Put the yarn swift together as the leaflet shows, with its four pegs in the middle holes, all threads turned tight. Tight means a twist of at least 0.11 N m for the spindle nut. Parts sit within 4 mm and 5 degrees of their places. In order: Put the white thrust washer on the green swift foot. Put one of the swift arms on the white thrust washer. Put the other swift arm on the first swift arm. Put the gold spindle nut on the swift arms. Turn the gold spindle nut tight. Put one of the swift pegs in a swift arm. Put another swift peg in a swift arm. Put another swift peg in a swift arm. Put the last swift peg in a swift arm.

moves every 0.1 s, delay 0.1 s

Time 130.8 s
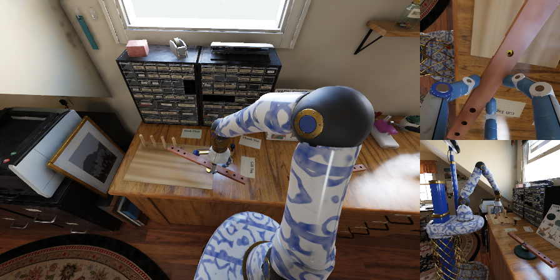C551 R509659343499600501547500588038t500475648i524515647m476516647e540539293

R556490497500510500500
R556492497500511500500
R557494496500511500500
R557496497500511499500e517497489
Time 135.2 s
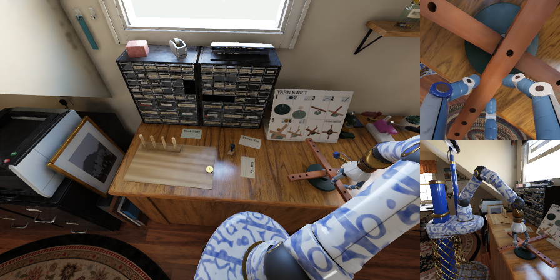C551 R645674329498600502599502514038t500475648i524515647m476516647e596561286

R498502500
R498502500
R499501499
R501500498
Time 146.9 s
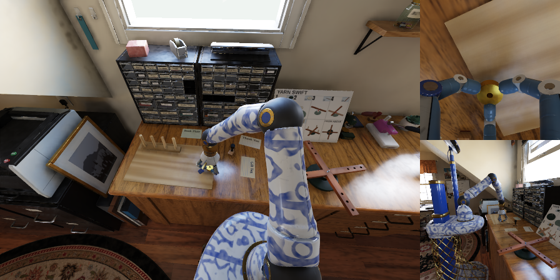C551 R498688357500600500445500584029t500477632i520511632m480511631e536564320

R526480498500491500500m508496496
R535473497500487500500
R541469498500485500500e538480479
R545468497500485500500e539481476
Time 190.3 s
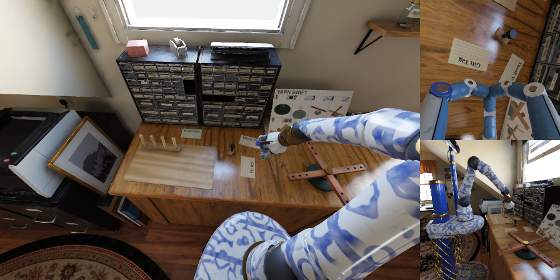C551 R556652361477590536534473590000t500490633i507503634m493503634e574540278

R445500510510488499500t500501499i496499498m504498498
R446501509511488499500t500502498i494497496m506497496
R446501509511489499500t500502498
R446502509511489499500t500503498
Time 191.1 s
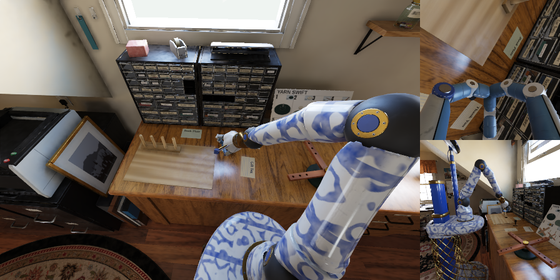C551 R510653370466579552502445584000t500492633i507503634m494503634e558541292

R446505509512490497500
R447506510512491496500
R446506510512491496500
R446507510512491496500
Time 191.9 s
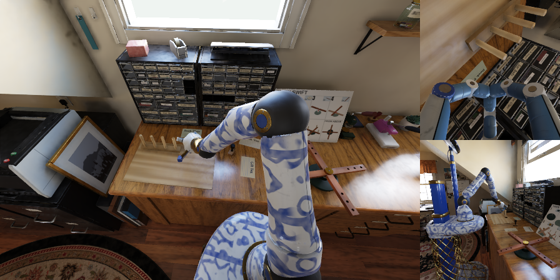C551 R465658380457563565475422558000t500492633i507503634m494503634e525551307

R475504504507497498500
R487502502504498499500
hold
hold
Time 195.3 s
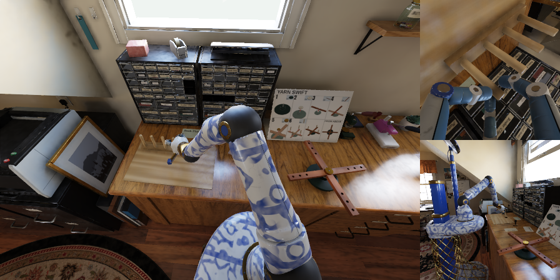C551 R450671388455557568468418548016t500495631i519511647m482511647e513566316

Ri493496498m507496498
Ri494496498m507496498
Ri493496498m507496497
Rm507497497
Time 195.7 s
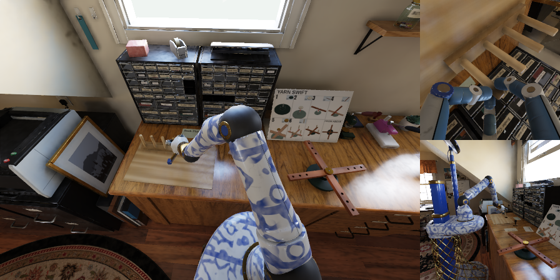C551 R450671388455557569468418548008t500495631i514508646m486507646e513566316

hold
Ri493498497
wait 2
R500492500
R501482500
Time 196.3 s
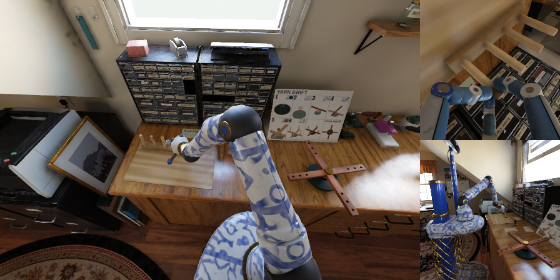C551 R450670388455557568468418548007t500495631i514507646m486506646e513566316

R502477500
R505477499
R516481498498503500500
R529485495496505500500
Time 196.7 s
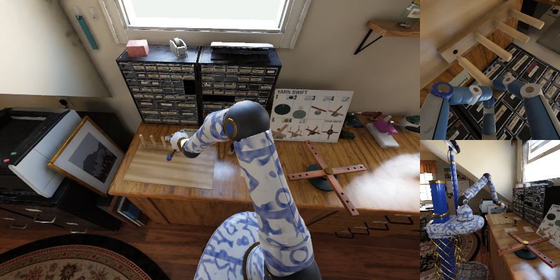C551 R452661388455557569469418548007t500495631i514506646m486505646e515560312

R542487493494508499500
R549488492493509499500
R553487492493510499500
R556488492494510499500
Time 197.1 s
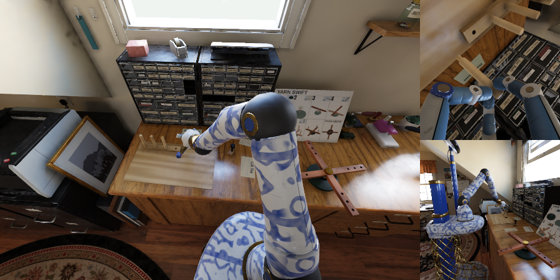C551 R470656384464563568474423558007t500495631i514506646m486505646e522551306

R556489491494510498500
R555489491494510498500
R555489491494511499500
R555490492495511499500
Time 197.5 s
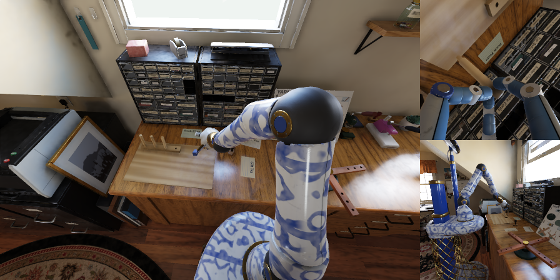C551 R493651380475569567482428567007t500495631i514506646m486505646e531542297

R556491492495511498500
R556493492496511498500
R557494491496512499500
R557495491496512499500
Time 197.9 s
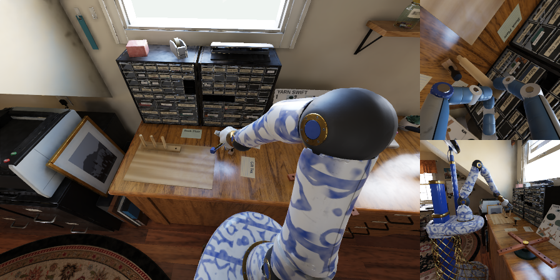C551 R517648376486574566493433574007t500495631i514506646m486505646e538537288

R556496491497512498500
R556497491497512498500
R557497492498511498500
R557499491498511498500
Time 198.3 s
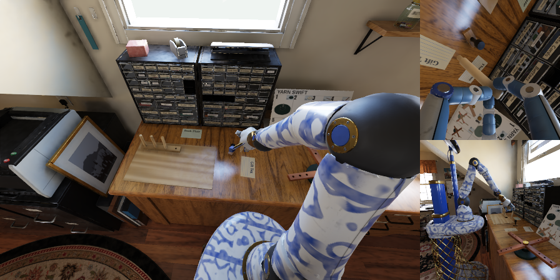C551 R541646372499577564505436577007t500495631i514506646m486505646e544534281

R557499491498512498500
R557499491498512498500
R557500491499512498500
R556500491500512498500
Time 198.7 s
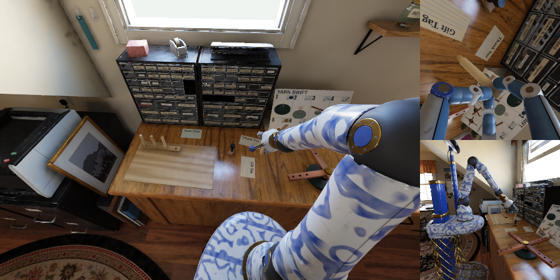C551 R565645368511578561516438577007t500495631i514506646m486505646e549533278

R556500491500512498500
R557500491500512498500
R556501491501512497500
R556502491501512497500
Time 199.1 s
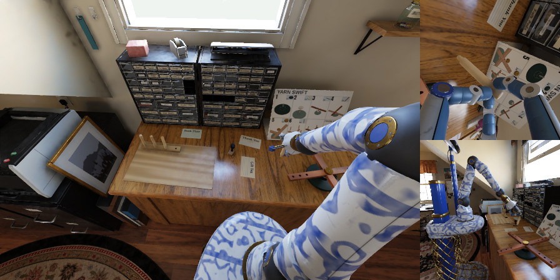C551 R586646364521578559526437574007t500495631i514506646m486505646e555534278

R556503491502512497500
R557504491502512498500
R556504491502512497500
R556504491503512497500
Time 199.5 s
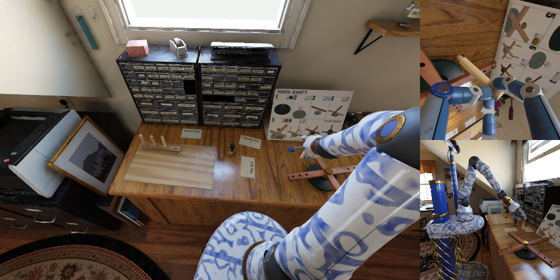C551 R613647359535576555537435566007t500495631i514506646m486505646e562536280

R555505491503511497500
R556506490503511497500
R555506491504511497500
R555507491505511497500
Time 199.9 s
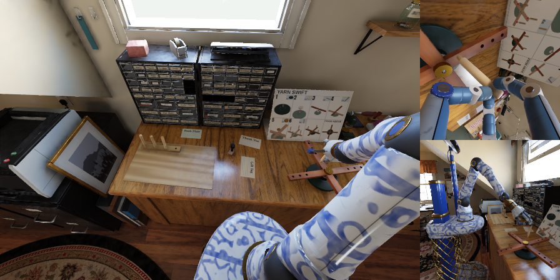C551 R634649355545572552543431558007t500495631i514506646m486505646e571541283

R555507491505511496500
R555508491505511496500
R553507492505510496500
R550507492505509497500e526520502
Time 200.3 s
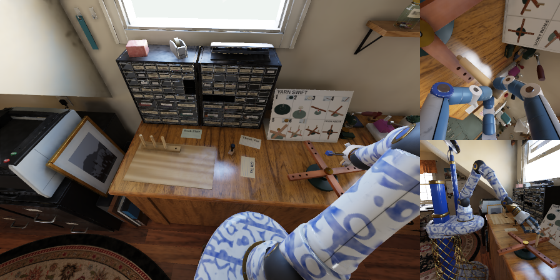C551 R660653351558566548549425545007t500495631i514506646m486505646e581548286

R539505494504507497500e521516500
R527503496503505498500e514512501
R512501499502503499500
R503500500
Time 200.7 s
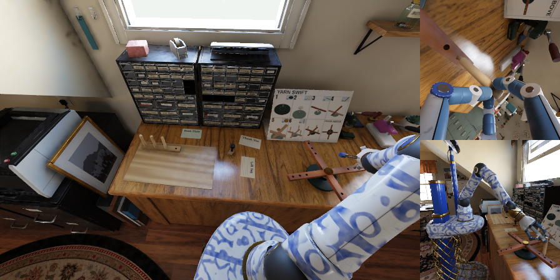C551 R675655348564562546550422536007t500495631i514506646m486505646e590555287

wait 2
R500500500
hold
R500500500501500498500
R499499499501500496500
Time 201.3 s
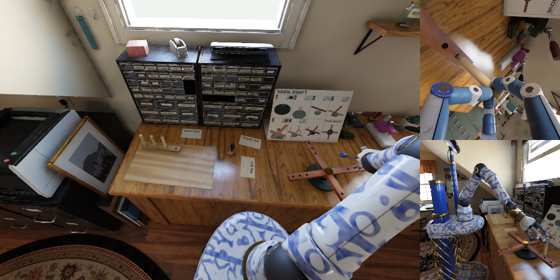C551 R676655348564561546550421536007t500495631i514506646m486505646e591556287

R498499499502500494500
R498499498503500492500
R499499498502501492500
R499499498502501494500
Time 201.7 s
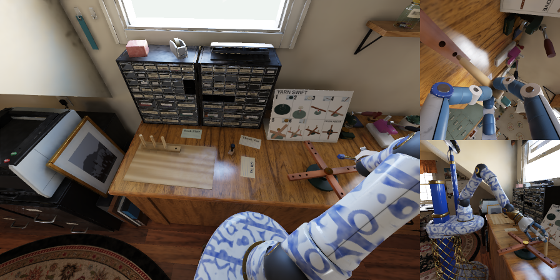C551 R675654348570554548542416533007t500495631i514506646m486505646e590556288

R499499499501500496500
R500500499
hold
hold
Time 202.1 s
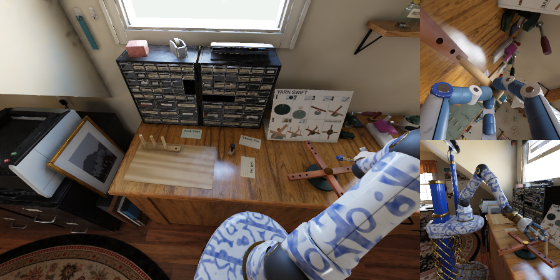C551 R675654347572550548538413532007t500495631i514506646m486505646e590557290

hold
R499498500500500503500
R499496500500500505500
R499495500500500506500
R499496500500500505500
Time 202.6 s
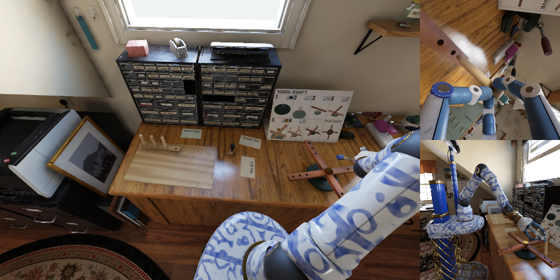C551 R675654347571552548541415532007t500495631i514506646m486505646e590556288

hold
hold
hold
R500501500
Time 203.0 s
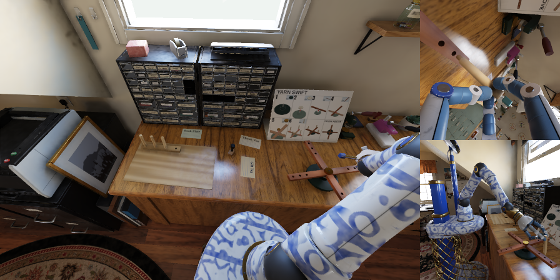C551 R674653347568555548545417532007t500495631i514506646m486505646e589555287

R499502500
R499503500
R499504499
R499504499
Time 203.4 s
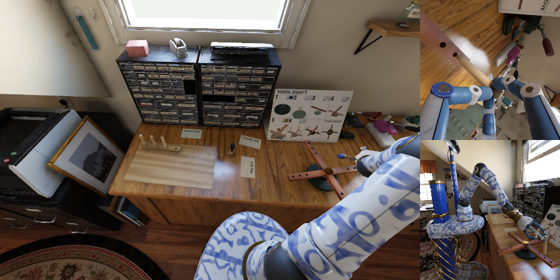C551 R674654347568555548545417532007t500495631i514506646m486505646e590555287

R499503499
R500503499
R502504499
R503505500
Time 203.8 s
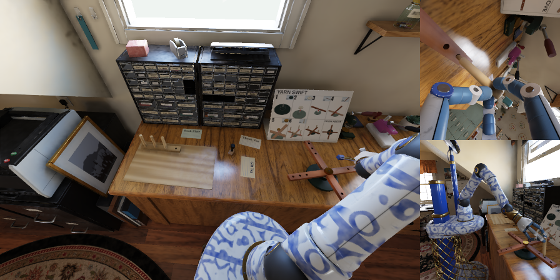C551 R674655347568555548545417532007t500495631i514506646m486505646e590556287

R501505501
R500505500
R499505500
R500505501
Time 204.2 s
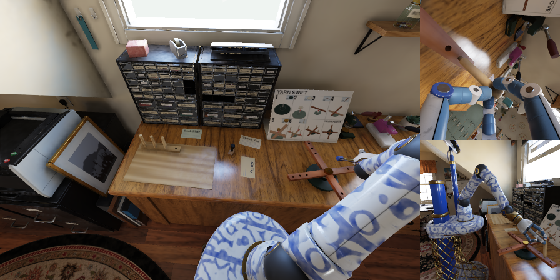C551 R675658347568555548545417532007t500495631i514506646m486505646e592557288

R499505502
R500505502
R500504501
hold
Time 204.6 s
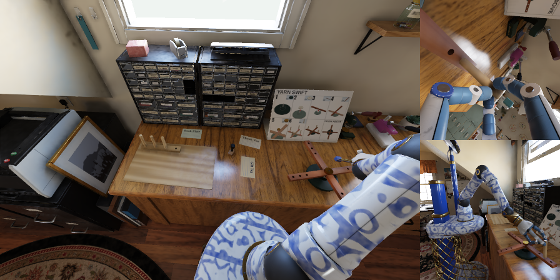C551 R674660348568555548545417532007t500495631i514506646m486505646e592559289

hold
Ri504502500m496502500
hold
Ri504502499m496502499
Ri504503499m496503499
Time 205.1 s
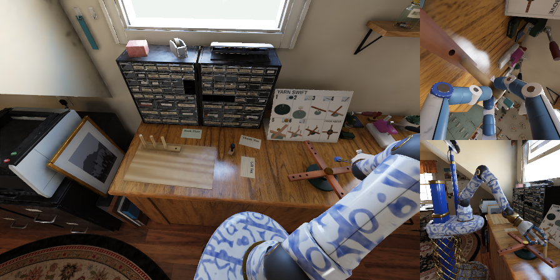C551 R674660348568555548545417532010t500495631i516507646m484506646e593559289

Ri505504501m495504501
Rm496504501
Rm497503502
Rm499502501
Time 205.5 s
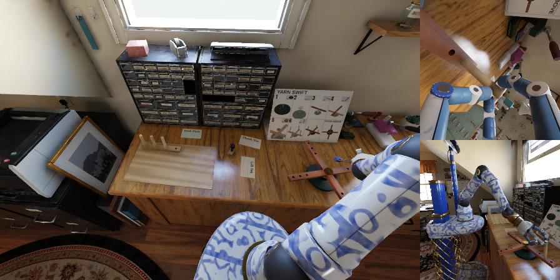C551 R674660348568555548545417532018t500495631i521511646m480510646e593559289

Ri500501500
hold
hold
R493493495
R487486491
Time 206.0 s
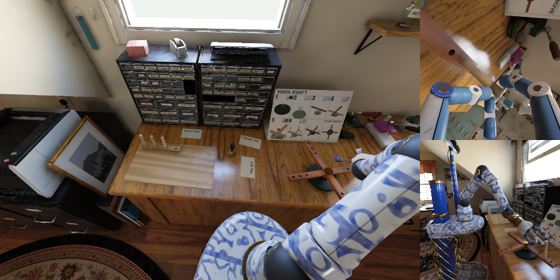C551 R674660348568555548545417532020t500495631i521512646m479512647e593559289

R482476489
R478472491500499501500
R466476497497495502500
R454484504494492503500
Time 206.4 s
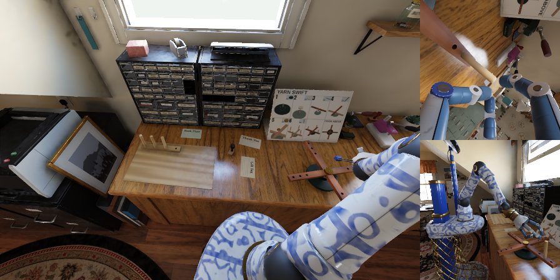C551 R667651344568555548545417532020t500495631i521512646m479512647e586551285

R446490508493491503500
R444492510493490504500
R444492509494489504500
R444492510494489504500
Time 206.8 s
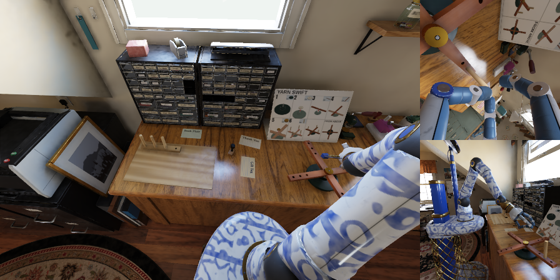C551 R646646347559562551544422544020t500495631i521512646m479512647e573541281

R443493510494489503500
R443493510495489503500
R443494510495489504500
R444494510495489504500
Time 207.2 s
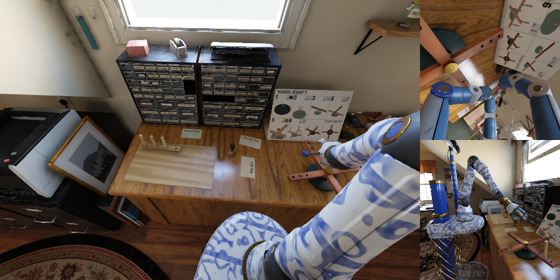C551 R622643351548569555539427557020t500495631i521512646m479512647e561535278

R443495510496488503500
R443496510497488503500
R443496510497488503500
R443497510497488503500
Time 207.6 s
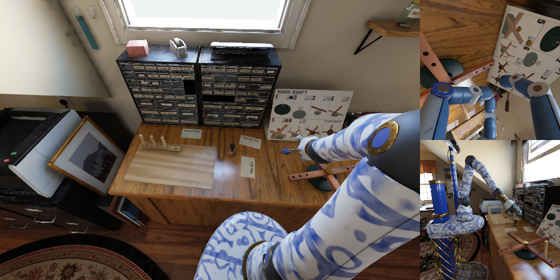C551 R599641355536573558532432566020t500495631i521512646m479512647e551532273

R442497510497488503500
R443498510498488503500
R443499509498487503500
R444499509499488503500
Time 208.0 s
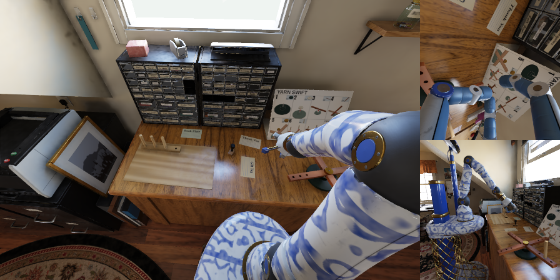C551 R574640360523577560523436573020t500495631i521512646m479512647e544531271

R443498510499488502500
R443498510500488502500
R442499510500487503500
R444499509501488503500
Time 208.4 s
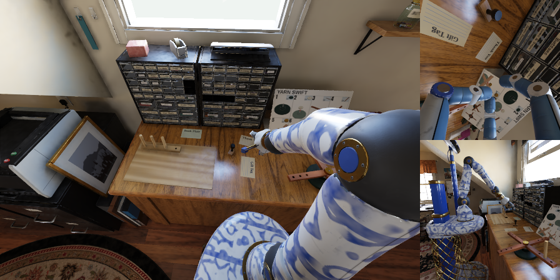C551 R551640364510578562511437577020t500495631i521512646m479512647e539530271

R444500509501488502500
R443501510502487502500
R442503510502487502500
R443504509502488503500
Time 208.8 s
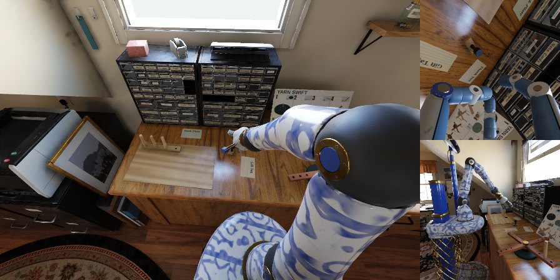C551 R527641368497577564499436577020t500495631i521512646m479512647e535532274

R442506509503488503500
R444507509504488502500
R445509509504488502500
R445511509504488502500
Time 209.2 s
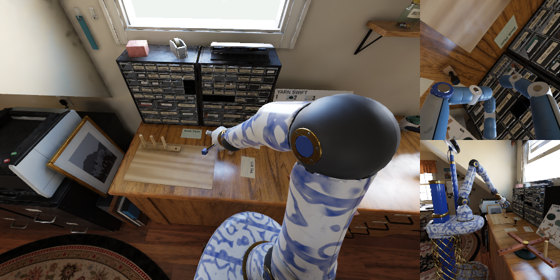C551 R503644373484574565488433574020t500495631i521512646m479512647e531535282

R446513509505488503500
R446515509505488503500
R447516509505489502500
R447516510506489502500
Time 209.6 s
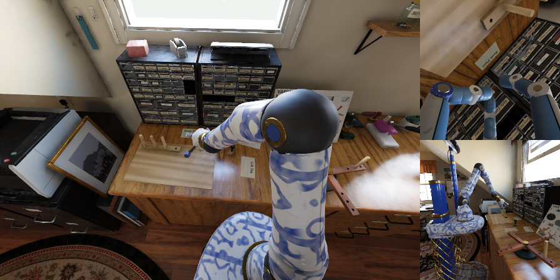C551 R482648376473571566479429567020t500495631i521512646m479512647e526541294

R447517510507489502500
R448517509507489503500e485529530
R449517509507490502500e485530527
R453516509506491502500e484530523
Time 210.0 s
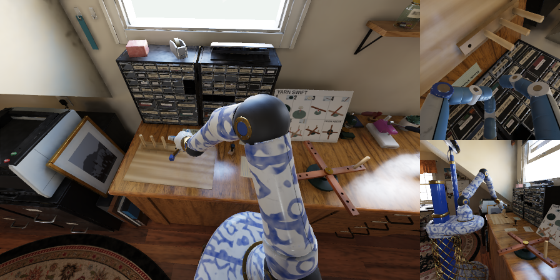C551 R456657381460564566469423556020t500495631i521512646m479512647e518552305

R463512507505493502500
R475508505504495502500
R488504503503497501500
hold
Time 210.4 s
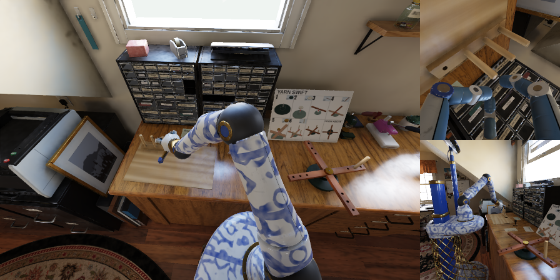C551 R440662384452558565466419547020t500495631i521512646m479512647e511561312

hold
hold
R498508505
R495516509
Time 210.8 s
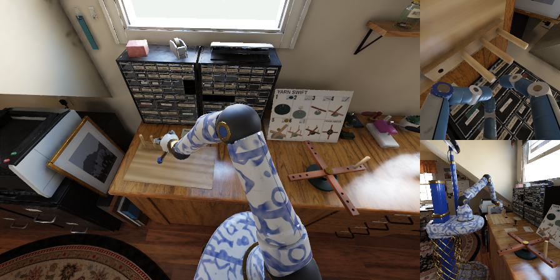C551 R439662384451557566465418546020t500495631i521512646m479512647e511562313

R494516510
R494512509
R495509508
R495507508
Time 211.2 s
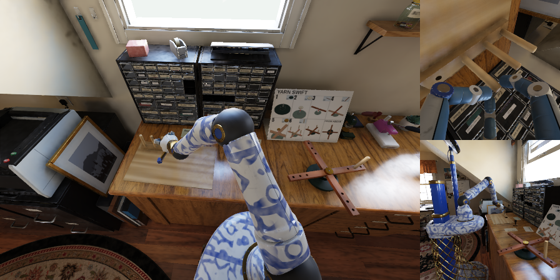C551 R437668388451557566465418546020t500495631i521512646m479512647e508569316

R497504505
hold
hold
hold
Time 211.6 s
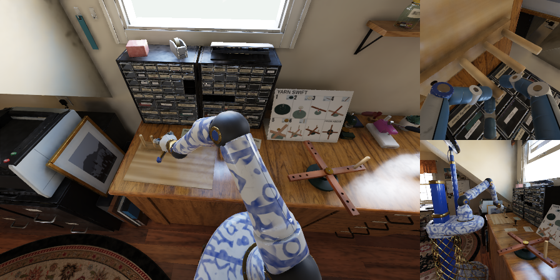C551 R435670390451557566465418546020t500495631i521512646m479512647e507571317

Ri496498501m504498501
Ri494497500m506497499
Ri494497499m507497499
Ri493496498m507496498
Ri493496498m507496498
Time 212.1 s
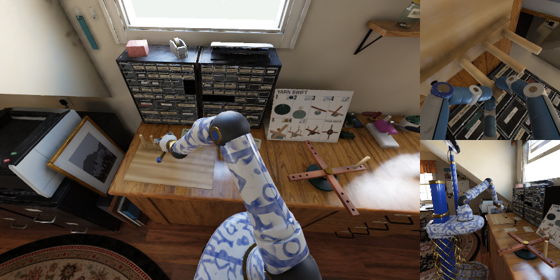C551 R435670390451557566465418546012t500495631i516509646m484509646e507571317

Ri493496498m507496498
Ri493496497m507496497
Rm507497497
hold
Ri493498497
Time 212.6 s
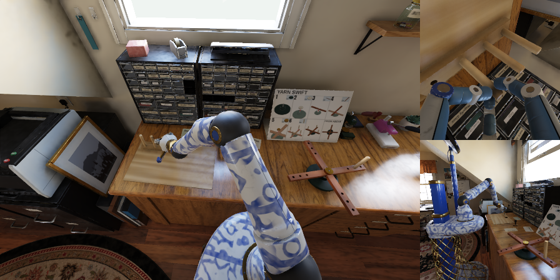C551 R435670390451557566465418546008t500495631i514507646m486507646e507571317

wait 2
R500492500
R500483500
R501477500
R504478499
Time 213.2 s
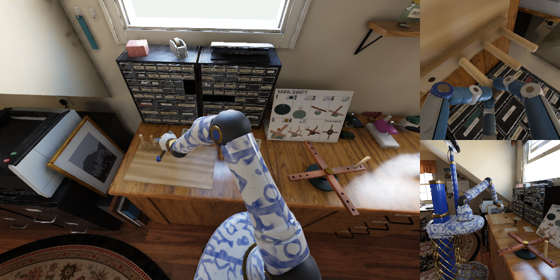C551 R435667390451557566465418546008t500495631i514506646m486506646e508569316

R513481499498502500500
R525484499497505499500
R538486499496507499500
R547488498495508499500
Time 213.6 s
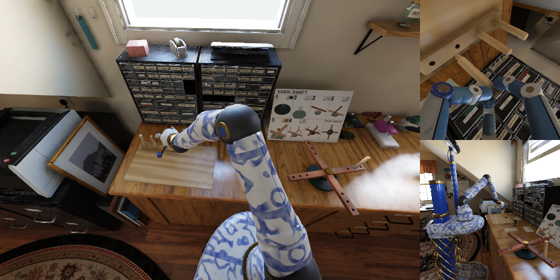C551 R441659390453559566467419549008t500495631i514506646m486506646e511561312

R553488499495510499500
R553488499495510498500
R553489498495510498500
R554489498495511498500
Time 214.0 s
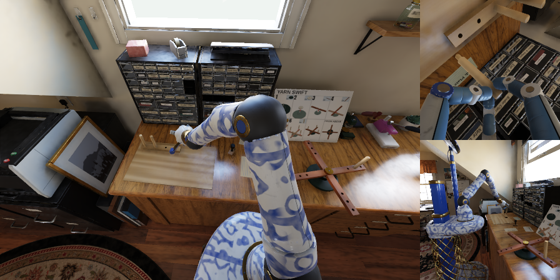C551 R462654389463564567472423558007t500495631i514506646m486506646e520552306

R555490498495511498500
R554491498496511498500
R555493499496511498500
R555494499497511498500
